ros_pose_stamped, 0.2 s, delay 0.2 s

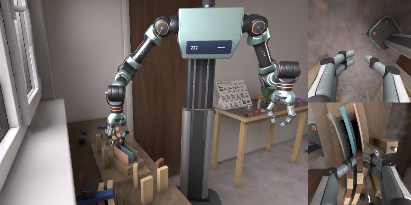R 349 -441 918, 1 -3 -100, 56 -82 3, 11, tips 0 -15 145, 12 14 146, -12 14 146. L 305 298 1018, 0 0 -100, -75 -66 1, 23, tips 0 21 145, 12 -19 146, -12 -19 146. Base. Camera 1169 -206 1320, -97 -7 -25, -7 100 -1
right_pose: {position: {x: 0.3493, y: -0.4408, z: 0.9181}, orientation: {x: 0.955, y: 0.296, z: 0.000, w: 0.013}}
right_gripper: {position: 0.0113}
right_thumb: {thumb_x: 0.0000, thumb_y: -0.0147, thumb_z: 0.1450}
right_index: {index_x: 0.0115, index_y: 0.0137, index_z: 0.1463}
right_middle: {middle_x: -0.0115, middle_y: 0.0136, middle_z: 0.1462}
left_pose: {position: {x: 0.3052, y: 0.2983, z: 1.0178}, orientation: {x: 0.911, y: -0.411, z: -0.001, w: 0.003}}
left_gripper: {position: 0.0233}
left_thumb: {thumb_x: 0.0000, thumb_y: 0.0210, thumb_z: 0.1452}
left_index: {index_x: 0.0115, index_y: -0.0195, index_z: 0.1464}
left_middle: {middle_x: -0.0115, middle_y: -0.0195, middle_z: 0.1464}
base: {forward: 0.0000, left: 0.0000, turn_left: 0.000}

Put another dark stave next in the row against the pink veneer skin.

right_pose: {position: {x: 0.3489, y: -0.4405, z: 0.9174}, orientation: {x: 0.955, y: 0.295, z: 0.000, w: 0.013}}
right_gripper: {position: 0.0129}
right_thumb: {thumb_x: 0.0000, thumb_y: -0.0163, thumb_z: 0.1450}
right_index: {index_x: 0.0115, index_y: 0.0155, index_z: 0.1465}
right_middle: {middle_x: -0.0115, middle_y: 0.0154, middle_z: 0.1463}
left_pose: {position: {x: 0.3051, y: 0.2979, z: 1.0178}, orientation: {x: 0.912, y: -0.411, z: 0.000, w: 0.002}}
left_gripper: {position: 0.0242}
left_thumb: {thumb_x: 0.0000, thumb_y: 0.0218, thumb_z: 0.1452}
left_index: {index_x: 0.0115, index_y: -0.0194, index_z: 0.1463}
left_middle: {middle_x: -0.0115, middle_y: -0.0194, middle_z: 0.1463}
